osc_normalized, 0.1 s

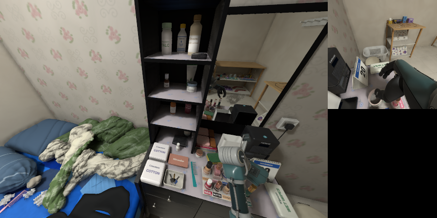R 290 -505 439, 32 -49 -81, -85 -53 -1, 37, tips 15 21 125, 23 73 126, 6 73 126, -10 41 66, -21 39 60. Base. Head -15 34. Camera 137 -28 978, 80 -21 -56, -26 -97 0

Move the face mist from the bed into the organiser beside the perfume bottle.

[0.000, 0.000, 0.000, 0.000, 0.000, 0.000, 0.23, 0.000, 0.000, 0.000, 0.000, 0.000, 0.000, 0.000, 0.000, 0.000, 0.000, 0.000, 0.000, 0.000, 0.000, 0.000, -0.005, 0.005, 0.072, 0.000, 0.000]
